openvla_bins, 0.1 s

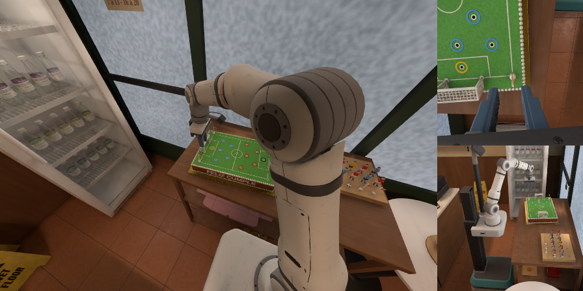R -69 -18 647, 0 69 73, -28 70 -66, 26. Base. Camera 679, 0 -69 -72

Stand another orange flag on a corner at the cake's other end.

148 131 126 128 128 128 61 128 128 128
